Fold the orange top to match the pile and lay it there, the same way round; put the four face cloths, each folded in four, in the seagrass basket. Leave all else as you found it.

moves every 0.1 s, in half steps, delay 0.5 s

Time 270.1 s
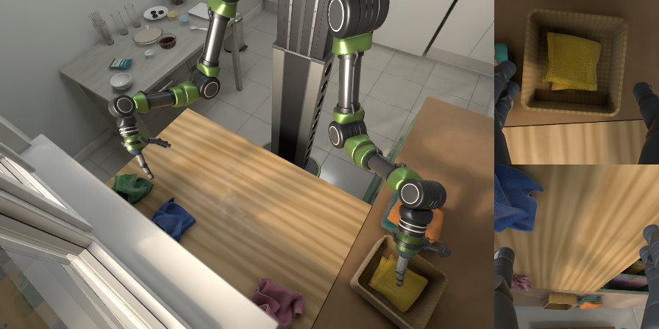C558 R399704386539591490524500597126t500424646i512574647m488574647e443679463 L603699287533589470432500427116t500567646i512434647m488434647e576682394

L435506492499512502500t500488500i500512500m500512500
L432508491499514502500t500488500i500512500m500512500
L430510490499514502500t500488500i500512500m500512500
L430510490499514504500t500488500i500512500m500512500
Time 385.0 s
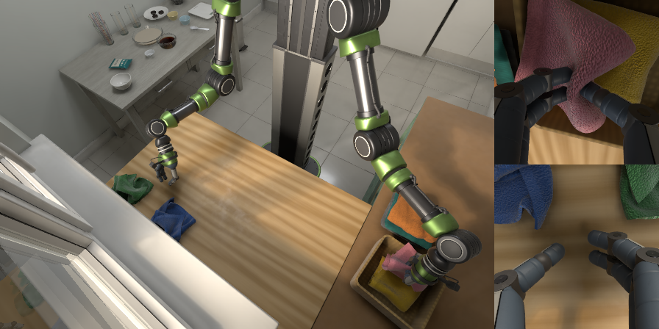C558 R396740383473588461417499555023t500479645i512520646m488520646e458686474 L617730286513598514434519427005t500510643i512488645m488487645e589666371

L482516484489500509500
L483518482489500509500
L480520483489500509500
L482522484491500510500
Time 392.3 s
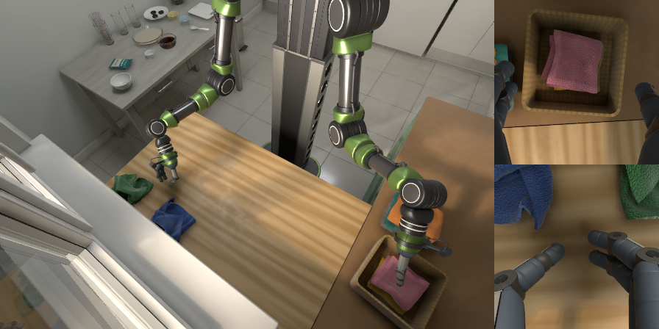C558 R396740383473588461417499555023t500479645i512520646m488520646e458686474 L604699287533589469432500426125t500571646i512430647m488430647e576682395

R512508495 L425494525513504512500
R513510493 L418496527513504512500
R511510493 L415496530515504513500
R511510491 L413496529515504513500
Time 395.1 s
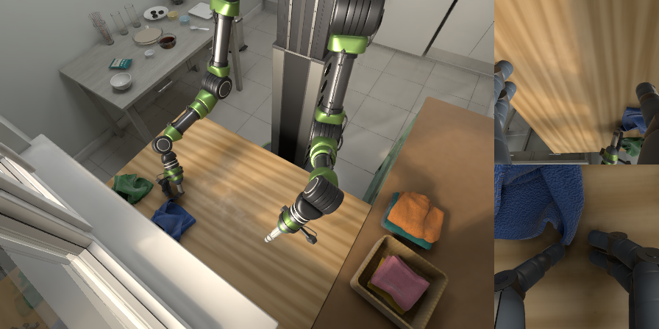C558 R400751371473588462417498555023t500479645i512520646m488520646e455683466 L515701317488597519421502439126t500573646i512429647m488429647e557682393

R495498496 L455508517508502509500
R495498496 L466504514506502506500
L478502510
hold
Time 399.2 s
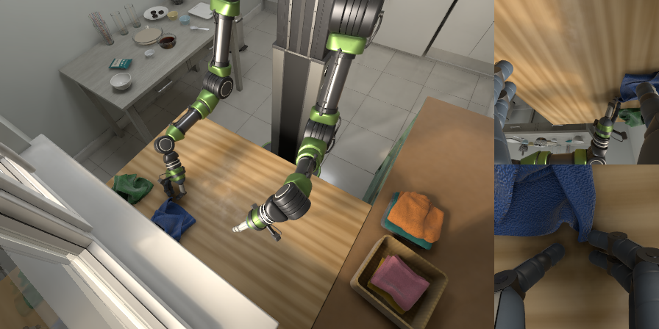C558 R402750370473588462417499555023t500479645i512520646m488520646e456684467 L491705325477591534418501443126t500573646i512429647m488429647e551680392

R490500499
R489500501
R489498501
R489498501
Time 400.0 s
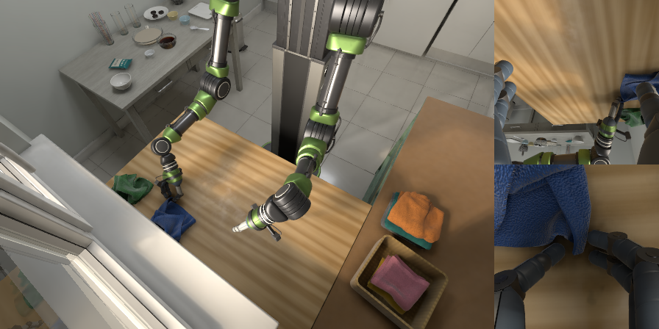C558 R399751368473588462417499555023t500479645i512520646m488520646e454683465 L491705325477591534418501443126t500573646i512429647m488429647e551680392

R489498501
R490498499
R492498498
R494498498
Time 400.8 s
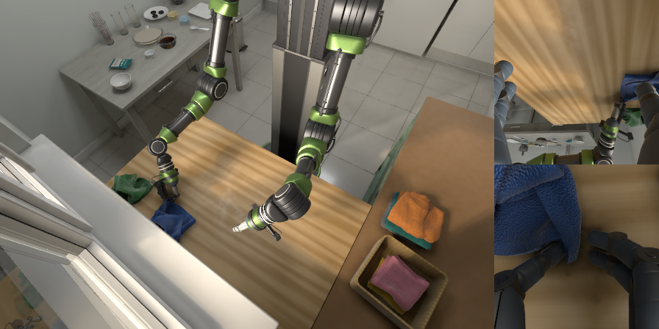C558 R395751368473588462417499555023t500479645i512520646m488520646e451681463 L491705325477591534418501443126t500573646i512429647m488429647e551680392

R504498499t500504499
Rt500502500
R504498499t500503499i500498499m500498499
R504498499t500509497i500493498m500493498
R506498500t500503501i500496501m500496501
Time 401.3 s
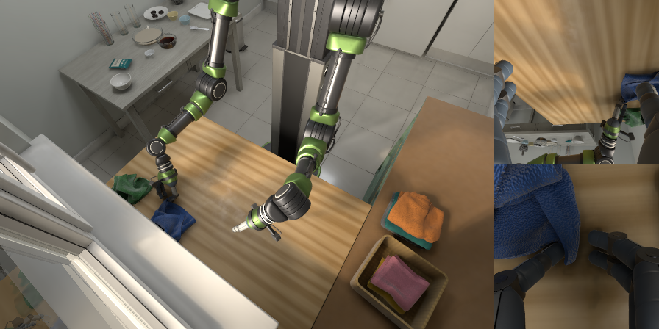C558 R394751368473588462417499555023t500479645i512520646m488520646e451681462 L491705325477591534418501443126t500573646i512429647m488429647e551680392

R506498500t500502501m500498501
R506500500t500500502i500498501m500498501
hold
R504500499t500508497i500493498m500493498
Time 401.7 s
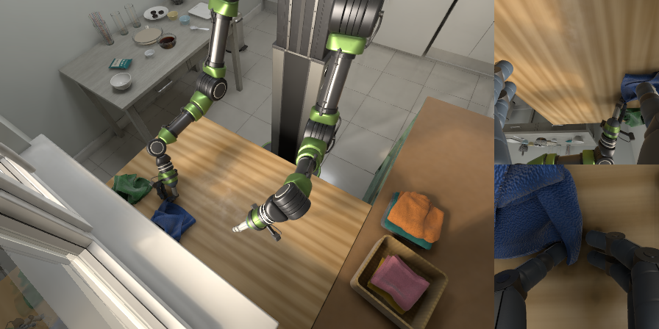C558 R395751367473588462417499555018t500482645i512517646m488517646e451681462 L491705325477591534418501443126t500573646i512429647m488429647e551680392

R504498499t500516492i500487495m500487495
R504498499t500520489i500484493m500484493
R504498499t500515492i500487494
hold
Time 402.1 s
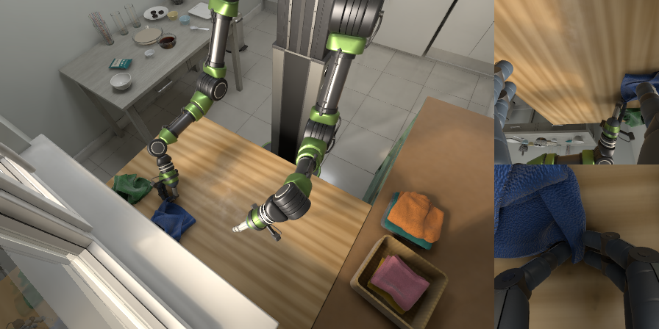C558 R396751367473588462417499555010t500486645i512513647m488514646e451681462 L491705325477591534418501443126t500573646i512429647m488429647e551680392

hold
R501498503
hold
hold
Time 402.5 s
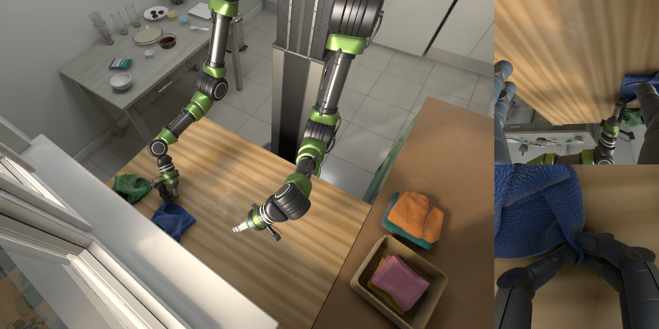C558 R396751367473588462417499555000t500494642i512507645m488507644e451681462 L491705325477591534418501443126t500573646i512429647m488429647e551680392

R503492503500498500500
R506486506498498499500
R510478509497496501500
R511474512496496501500
R512466514496494501500
R516464516496494501500
R519460519495494503500
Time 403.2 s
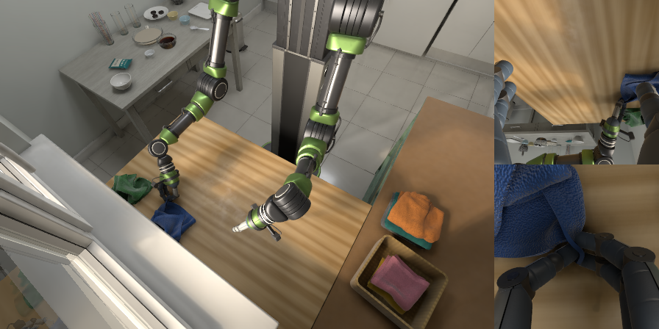C558 R396751367473588462417499555000t500494642i512507645m488507644e451681462 L491705325477591534418501443126t500573646i512429647m488429647e551680392

R523458520493494502500
R524456522493492502500
R526456523493492502500
R528458524492492504500
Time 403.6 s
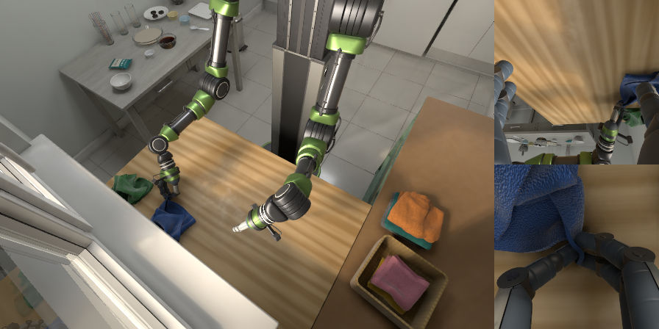C558 R398747368474587459415499553000t500494642i512507645m488507644e453683465 L491705325477591534418501443126t500573646i512429647m488429647e551680392

R532462525492492504500
R535464523492492504500
R538466525492492504500
R540468525492492504500
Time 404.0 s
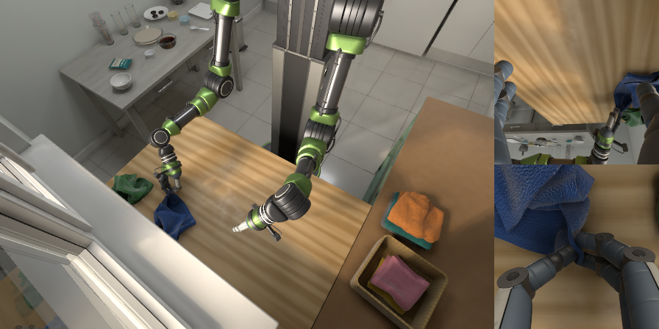C558 R402740371474586456414500550000t500494642i512507645m488507644e457685470 L491705325477591534418501443126t500573646i512429647m488429647e551680392

R542468526492492504500
R542470526492492504500
R544470526492492504500
R544470526492492504500
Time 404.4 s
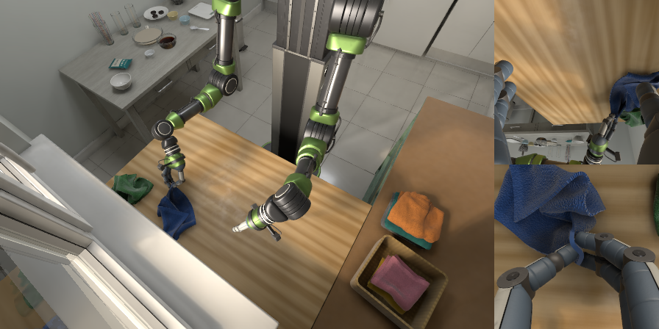C558 R406733374475583451411500546000t500494642i512507645m488507644e462687475 L491705325477591534418501443126t500573646i512429647m488429647e551680392

R546470527492492504500
R547470525492490504500
R545470525492490504500
R543468522492492504500
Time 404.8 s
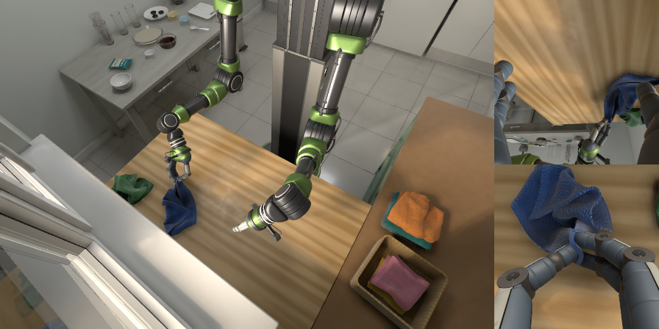C558 R413728378475581446409500542000t500494642i512507645m488507644e468688481 L491705325477591534418501443126t500573646i512429647m488429647e551680392

R541468521492492504500
R542466520492492504500
R540466519492492504500
R540464519492492504500
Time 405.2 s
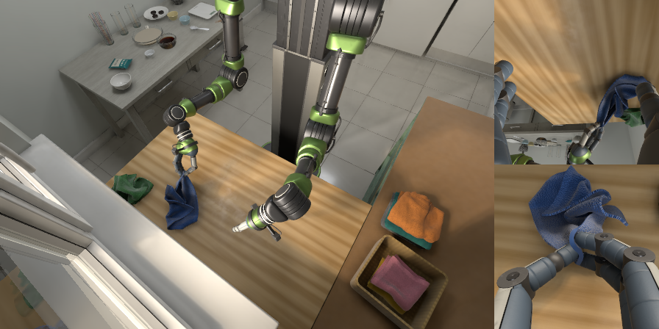C558 R421723382476578442407499538000t500494642i512507645m488507644e473689488 L491705325477591534418501443126t500573646i512429647m488429647e551680392

R538462518492492506500
R541460517491492508500
R541460517491494508500
R541458517491494508500
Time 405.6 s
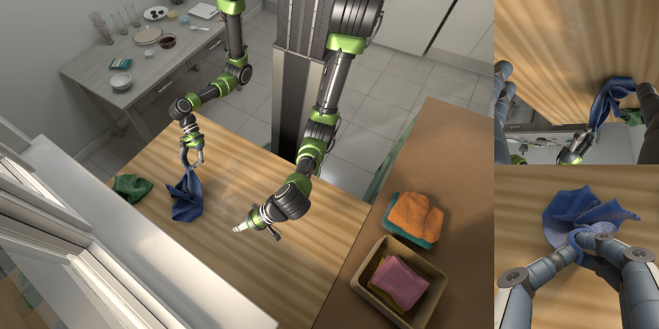C558 R428718385477575438406499533000t500494642i512507645m488506644e478689493 L491705325477591534418501443126t500573646i512429647m488429647e551680392

R541458517492494506500
R539456515492494506500
R536456513492494506500
R532454510491492508500
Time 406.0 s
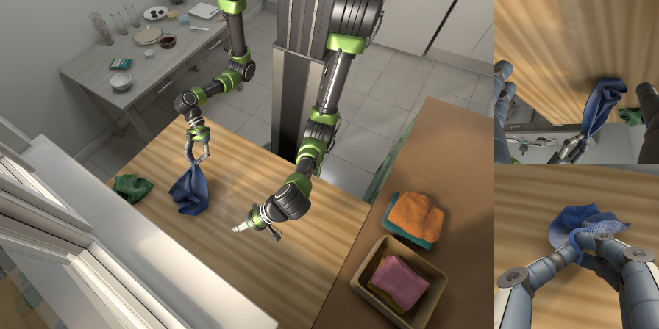C558 R434712388477571433404497529000t500494642i512507645m488506644e481689498 L491705325477591534418501443126t500573646i512429647m488429647e551680392

R529452509491492508500
R525452506492492506500
R520452502494494506500
R515452498494496506500
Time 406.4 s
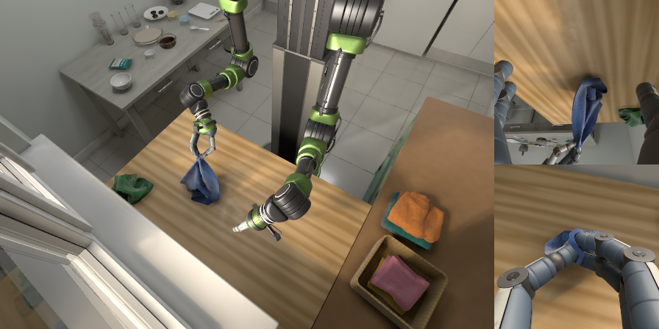C558 R441705390477567429404494526000t500494642i512507645m488506644e485688504 L491705325477591534418501443126t500573646i512429647m488429647e551680392

R511450497494496506500
R508448494494498505500
R507448492494498505500
R506450489495498503500
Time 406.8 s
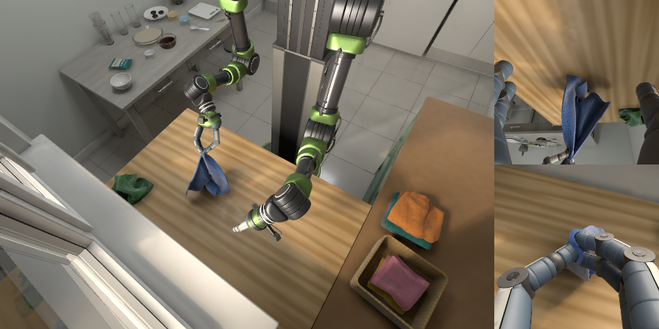C558 R446697392477563426403491523000t500494642i512507645m488506644e486687507 L491705325477591534418501443126t500573646i512429647m488429647e551680392

R504454489495498503500
R501458490495498503500
R499462489
R499468491497498503500
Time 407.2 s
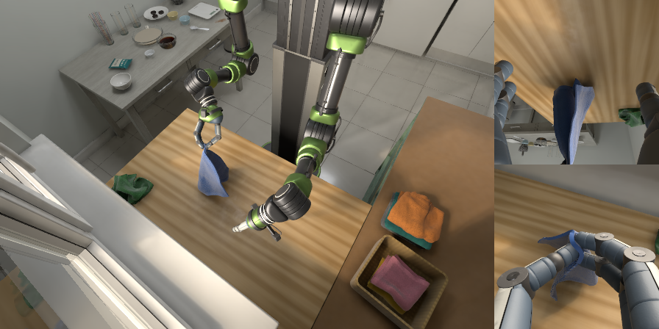C558 R448689391477559423403489521000t500494642i512507645m488506644e485687506 L491705325477591534418501443126t500573646i512429647m488429647e551680392

R498474493
hold
R500492500
hold
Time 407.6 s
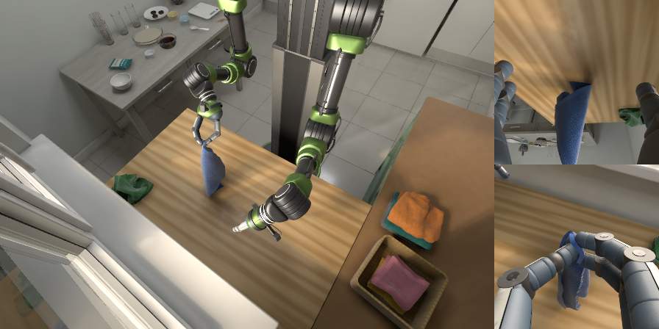C558 R449681389477557421403488520000t500494642i512507645m488506644e482688503 L491705325477591534418501443126t500573646i512429647m488429647e551680392

hold
hold
hold
hold
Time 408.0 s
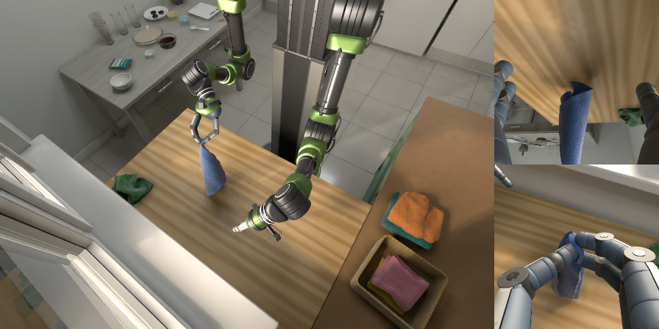C558 R448677387476556420403487519000t500494642i512507645m488506644e481688499 L491705325477591534418501443126t500573646i512429647m488429647e551680392

hold
hold
hold
hold
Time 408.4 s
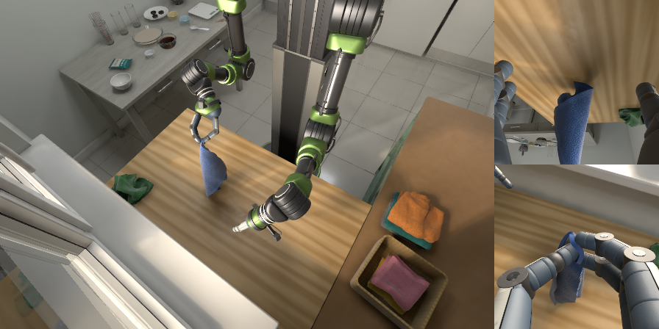C558 R448677387476556420403487519000t500494642i512507645m488506644e480688499 L491705325477591534418501443126t500573646i512429647m488429647e551680392

hold
hold
hold
hold
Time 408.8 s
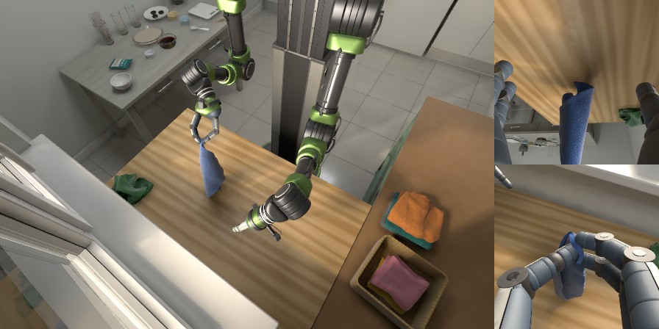C558 R448677387476556420403487519000t500494642i512507645m488506644e480688499 L491705325477591534418501443126t500573646i512429647m488429647e551680392

hold
hold
hold
hold
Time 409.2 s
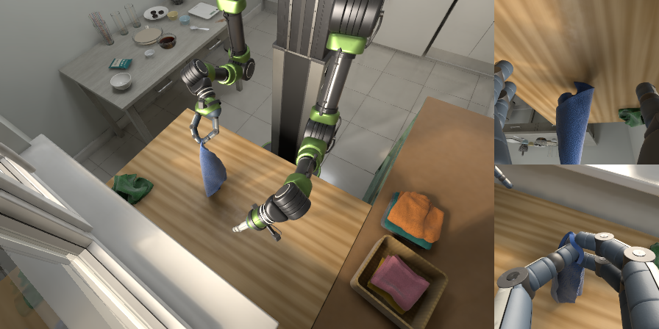C558 R448677387476556420403487519000t500494642i512507645m488506644e480688499 L491705325477591534418501443126t500573646i512429647m488429647e551680392

hold
hold
hold
hold
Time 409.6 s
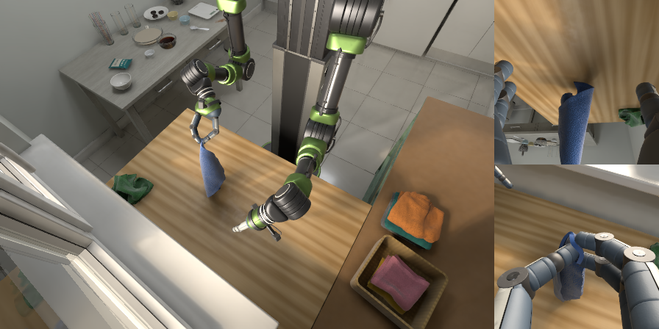C558 R448677387476556420403487519000t500494642i512507645m488506644e480688499 L491705325477591534418501443126t500573646i512429647m488429647e551680392

hold
hold
hold
hold
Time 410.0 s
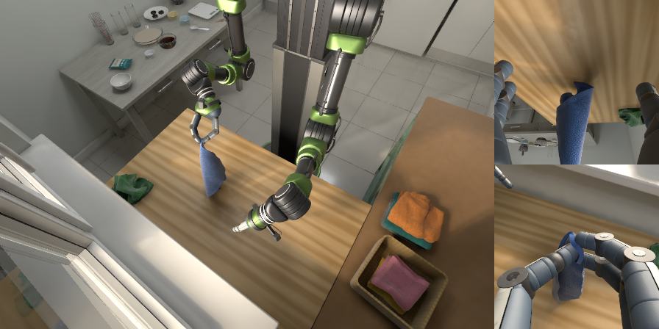C558 R448677387476556420403487519000t500494642i512507645m488506644e480688499 L491705325477591534418501443126t500573646i512429647m488429647e551680392

hold
hold
hold
hold
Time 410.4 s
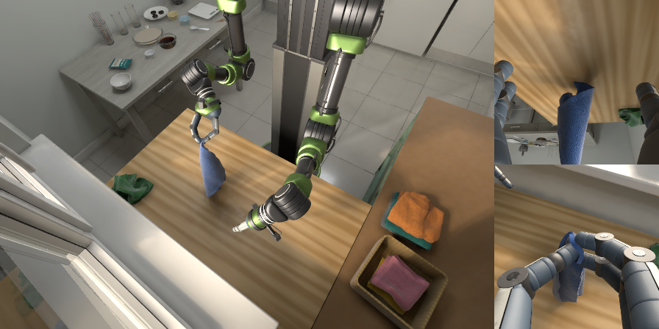C558 R448677387476556420403487519000t500494642i512507645m488506644e480688499 L491705325477591534418501443126t500573646i512429647m488429647e551680392

hold
hold
hold
hold
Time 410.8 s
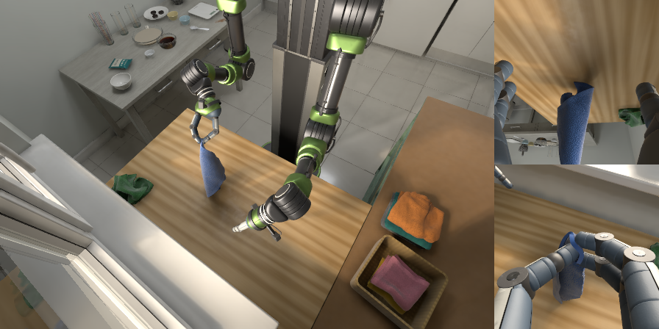C558 R448677387476556420403487519000t500494642i512507645m488506644e480688499 L491705325477591534418501443126t500573646i512429647m488429647e551680392

hold
hold
R500498500500504500500 L503500505497502501500
R499498497500506500500 L501500509494504500500t500499500
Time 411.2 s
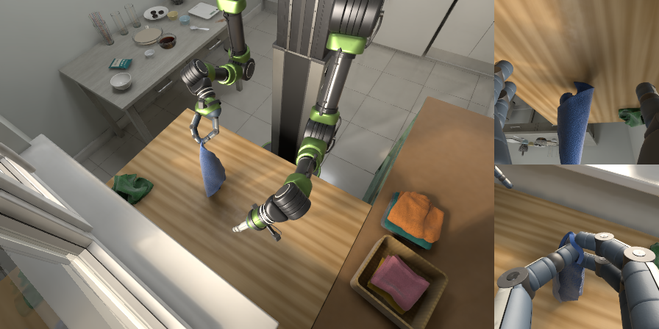C558 R448677387476556420403487519000t500494642i512507645m488506644e480688499 L491705325477591534418501443126t500573646i512429647m488429647e551680392

R499496496500508500500 L502500513489506501500t500496501i500503501m500503501
R498496493498510499500 L503500518487506500500t500497500i500503500m500503500
R497496491498512499500 L504500522485508502500t500496501i500503501m500503501
R495496490500514500500 L503500524483510501500t500489503i500508502m500508502
R495496488499516502500 L502500526481512500500t500499500i500499500m500499500
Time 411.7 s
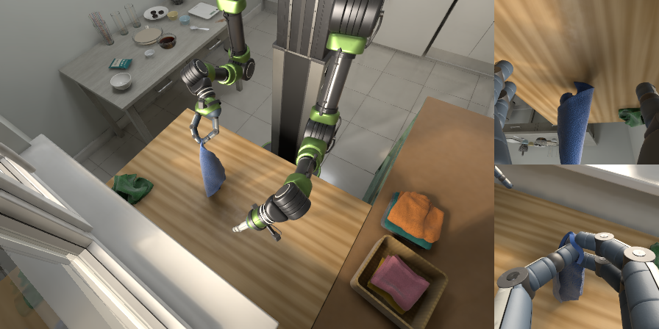C558 R448677387476556420403487520000t500494642i512507645m488506644e480688499 L491705325477591533418500443126t500573646i512429647m488429647e551680392

R493494487499518502500 L502502528479512500500t500495501i500504501m500504501
R494496486500518500500 L501502532477514499500t500504497i500498498m500498498
R494494486500520500500 L500502534475516500500t500500498i500501498m500501498
R495494484500520500500 L501502536475516500500t500500498i500501498
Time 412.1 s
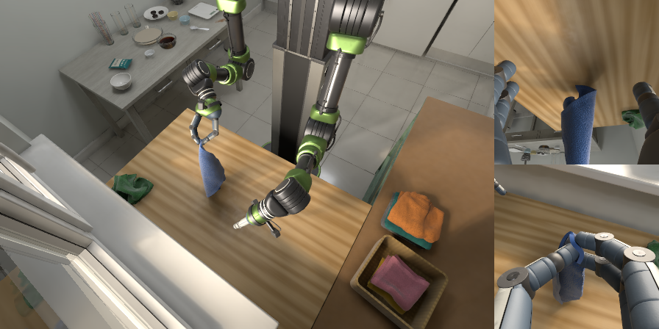C558 R448676386472556422404487525000t500494642i512507645m488506644e480689499 L491705327478593528416496446120t500569646i512432647m488432647e552682396

R495494484500520500500 L499502535472516502500t500497499i500503499m500503499
R495494484498520499500 L499502537472516502500t500495500i500505500m500505500
R494494486500518500500 L497504537473516500500t500495500i500505500m500505500
R494494486499520502500 L497504537473516500500t500495500i500505500m500505500
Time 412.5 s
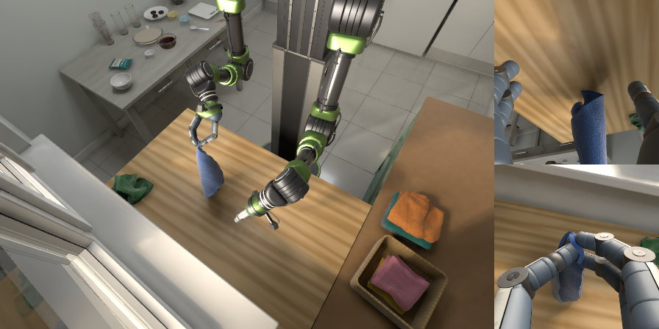C558 R446676383464555425407486534000t500494642i512507645m488506644e479689498 L492705331480596519412490453112t500564647i512435648m488435648e554684402

R494494486499520502500 L495504536473518500500t500495500i500505500m500505500
R495494484500520500500 L496504534473518500500t500495500i500506500m500505500
R495494484498518499500 L494506534475518500500t500495500i500506500m500505500
R495494484498518499500 L494506534474516502500t500495500i500506500m500505500
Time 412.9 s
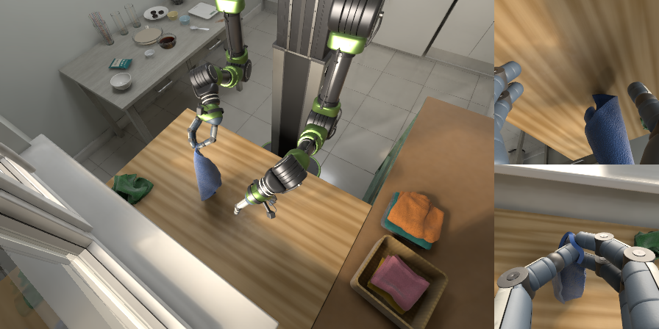C558 R445675380456556430412487545000t500494642i512507645m488507644e477689496 L492706337480598505408483463108t500562645i512438646m488437647e557687411

R495494484500520500500 L493506536474516502500t500495500i500506500m500505500
R495496484500520500500 L493504536472516502500t500496500m500505500
R494496486500520500500 L491506535473516500500t500496500i500504500
R494494486500518500500 L492506533473516500500t500488500i500509500m500509500
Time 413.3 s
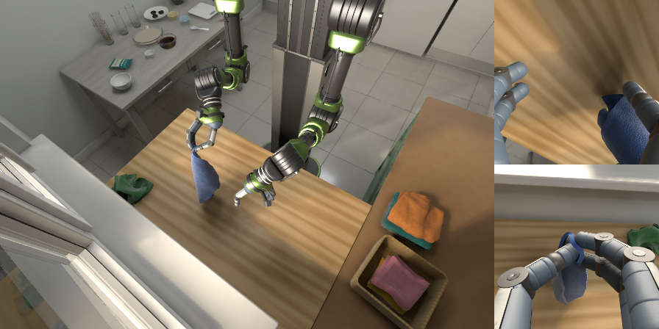C558 R443675378448555435417486554000t500494642i512507645m488507644e476689493 L491707342480598492405479476096t500556645i512444646m488443646e561688419

R494494486500518500500 L492506533473516500500t500495500i500506500m500505500
R495494484500520500500 L490506532472516502500t500497500m500505500
R495494484499520502500 L490506532472516502500t500496500i500504500m500504500
R495494484499520502500 L490506532472516502500t500498500i500502500
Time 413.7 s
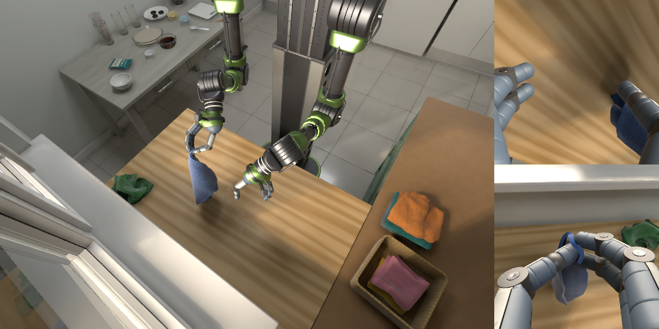C558 R442674375441556441424486563000t500494642i512507645m488507644e475689489 L489708347478595479404475488084t500551645i512450646m488449646e566689427

R495494484500520500500 L490506532473518500500t500495500i500504500m500504500
R495494484500520500500 L488508532473518500500t500488498i500510499m500509499
R495494484498518499500 L485508533473518500500t500496500i500505500m500505500
R494494486498518499500 L483508533474516502500t500498500i500502500m500502500
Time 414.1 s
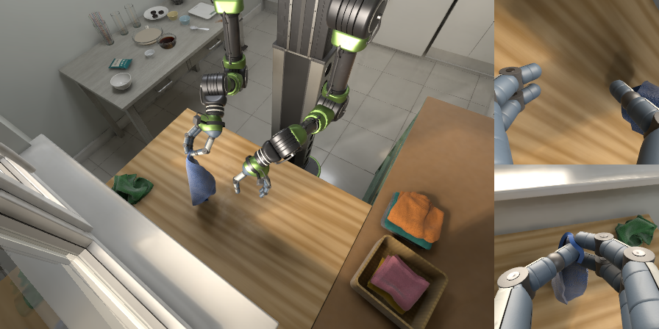C558 R441673372435556448431487571000t500494642i512507645m488507644e475689484 L488709352476591466403474501071t500544645i512457646m488455646e572689434

R493494487498516499500 L483510533475516500500t500495500i500504500m500505500
R495496490500514500500 L482510532472516502500t500499500i500501500m500501500
R495496490500512500500 L479510533473516500500t500494499i500504500m500505500
R496496492500510500500 L477508533472516502500t500499500i500501500m500501500
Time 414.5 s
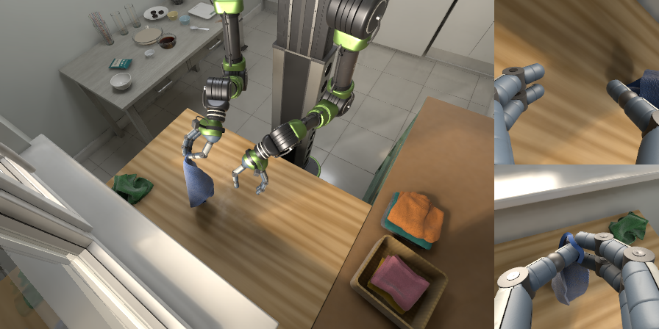C558 R440673369429556456440486579000t500494642i512507645m488507644e475688478 L486710357471584455404475515060t500538645i512461646m488460646e578688439

R498498493500508500500 L477508533473518500500t500493499i500505500m500505500
R499498497500506500500 L475510532473518500500t500500501i500502500m500503500
L475512532473518500500t500497500i500503500m500503500
R501498503 L473510533474516502500t500491498i500508499m500508499
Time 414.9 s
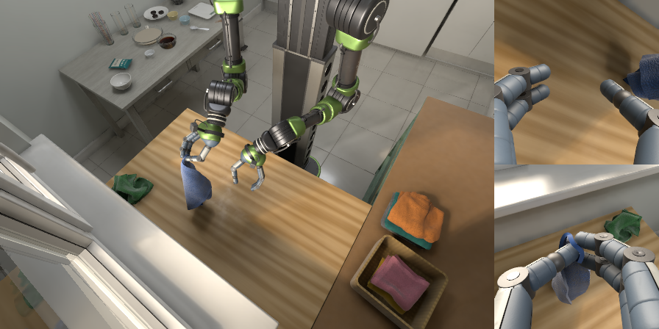C558 R438672367426556463448487584000t500494642i512507645m488507644e475687473 L483712362466577445406478527050t500533645i512466646m488465646e583686442

L471510533474516502500t500497500i500504500m500504500
L471510531474516502500i500504501m500504501
L475510528475516500500t500498500i500502500m500503500
L477510526479514500500t500490497i500508498m500508498
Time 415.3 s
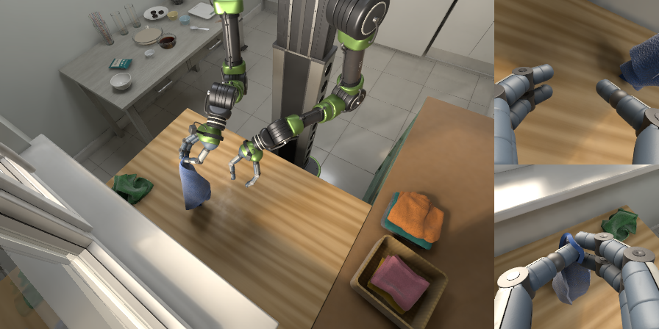C558 R438672365424556467452487587000t500494642i512507645m488507644e475687470 L479713367461567437410484539043t500528644i512469646m488468646e588685443

L478508524481512500500t500500501i500501500m500501500
L479506521483510501500t500497500i500505500m500504500
L482506517485510502500t500504502i500500501m500500501
L485504514487508500500t500498500i500502500m500502500
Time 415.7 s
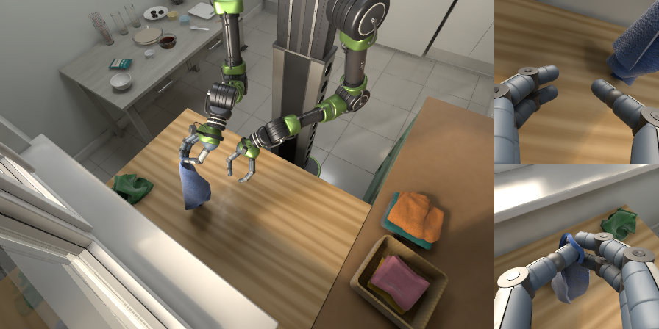C558 R438672365424556467453487587000t500494642i512507645m488507644e475687470 L474715371454557432414490550034t500525644i512474646m488473646e591685441

L488502513489506501500t500502501i500499500m500500501
Li500499501
hold
hold
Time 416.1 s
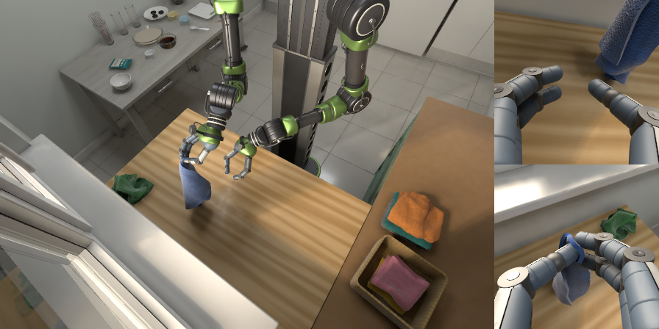C558 R438672365424556467453487587000t500494642i512507645m488507644e475687470 L470716375449548429418496557027t500521644i512478646m488477646e592685439

hold
hold
hold
hold
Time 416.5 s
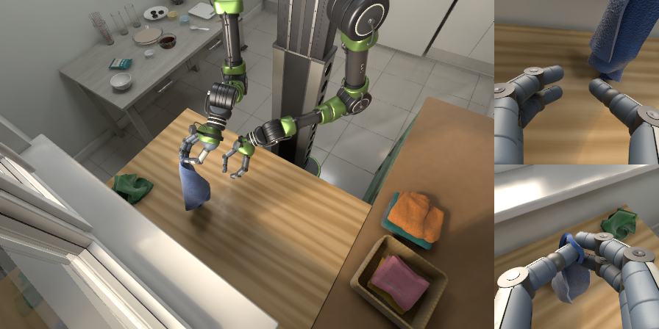C558 R438672365424556467453487587000t500494642i512507645m488507644e475687470 L468717377446544428420500560027t500522645i512478646m488478647e592685438

L492500504
L484502503500496500500
L471504506500494500500
L463506505498490499500
L458506508498490499500
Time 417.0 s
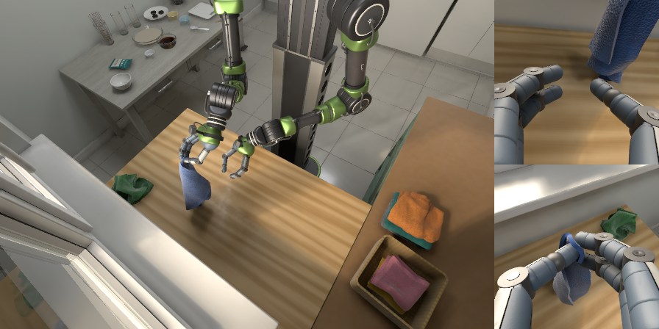C558 R438672365424556467453487587000t500494642i512507645m488507644e475687470 L467717377446543428420500560028t500523645i512478647m488478647e592685438

L456504505498488499500
L460506506500488500500
L463506505500488500500
L467504504500488500500
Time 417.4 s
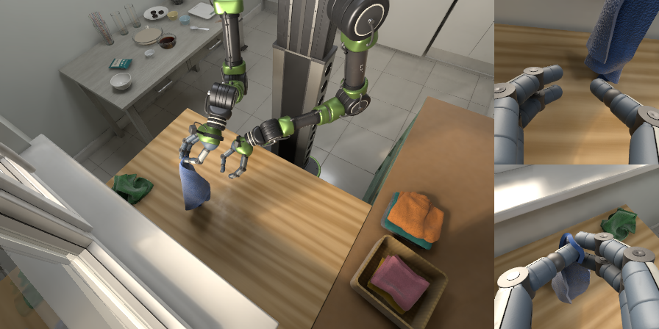C558 R438672365424556467453487587000t500494642i512507645m488507644e475687470 L465717377447543427419499559028t500523645i512478647m488478647e590686437

L472502502500488500500
L477502499500488500500
L480502498500488500500
L484502497500488500500
